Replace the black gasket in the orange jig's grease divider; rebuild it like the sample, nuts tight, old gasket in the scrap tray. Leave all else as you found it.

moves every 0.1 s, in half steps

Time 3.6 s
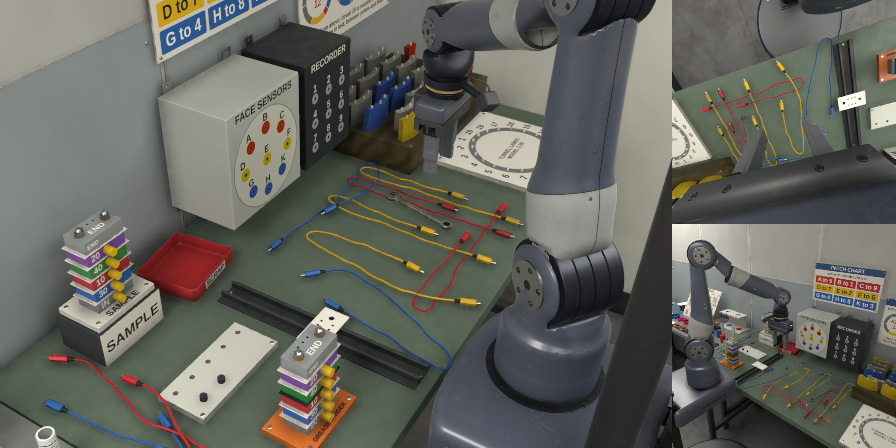C536 R538675520500600500447500415047e566574454

R441512412500500502500
R440512409
R442510410
R440510409
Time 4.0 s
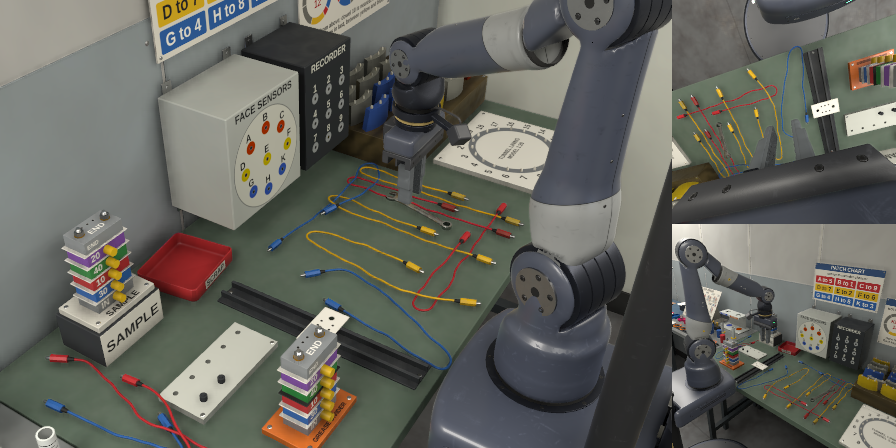C536 R525677501500600500447500415024e569573445

R439512411
R439512411
R441512414
R439512411
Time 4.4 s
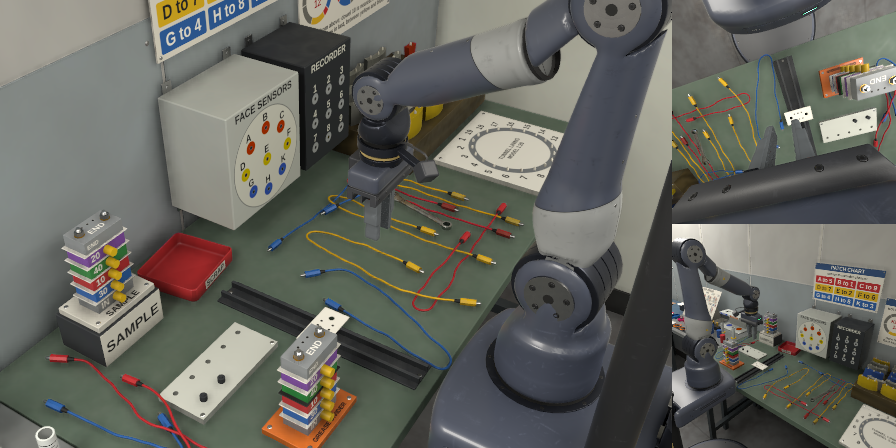C536 R512680481500600500447501415024e570573443

R439512411
R441510412
R441510412
R442510416
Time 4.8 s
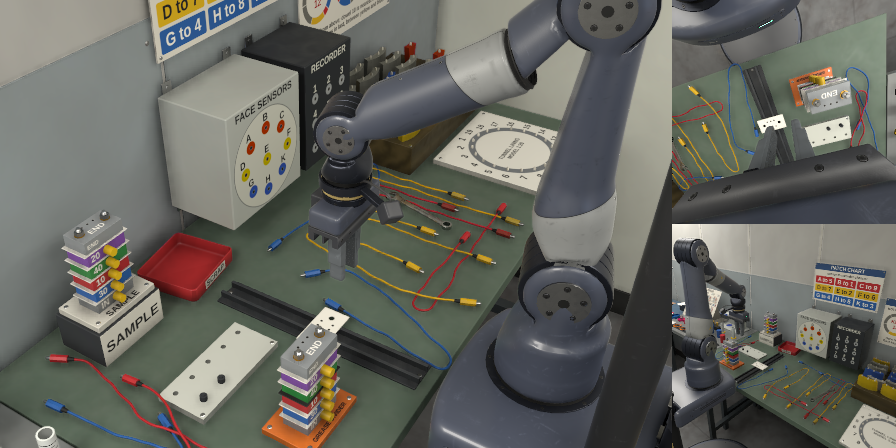C536 R499682462501600501447501415024e566573444

R448510427
R463508448
R476504467
R488500486
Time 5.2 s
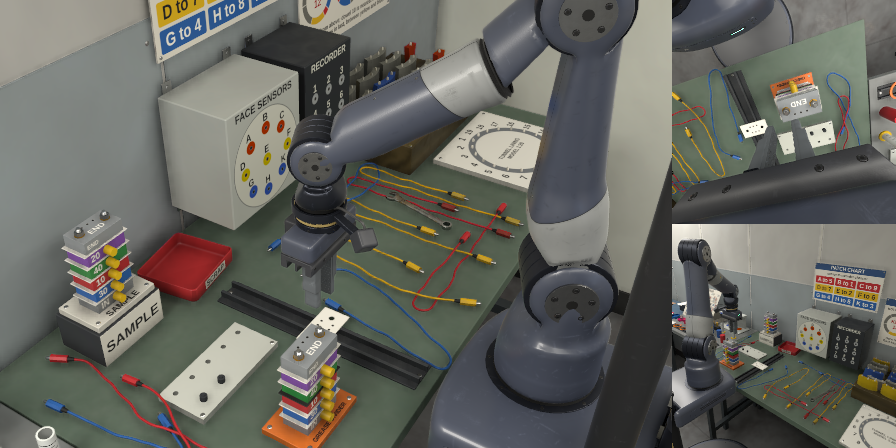C536 R492684451501600500447501415024e559574444

hold
hold
hold
R502500500
R502500500500502500500
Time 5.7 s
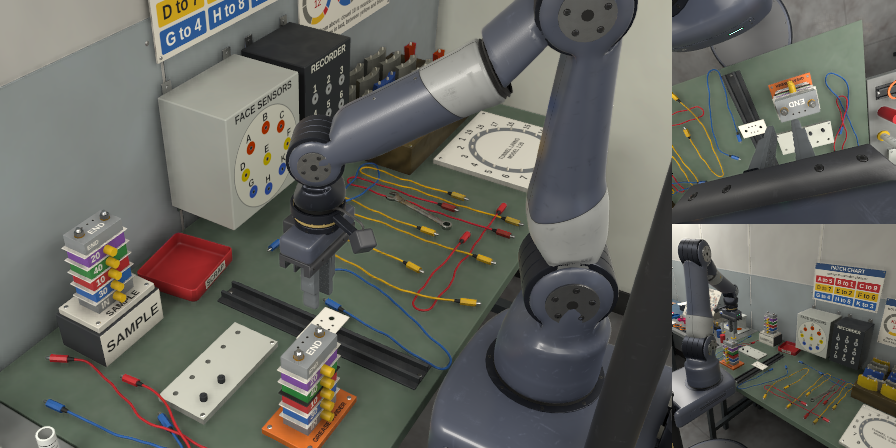C536 R492684451500600500447500415024e559574444

R502502500500510500500
R502504500500524502500
R502508500500544502500
R502510500500562500500
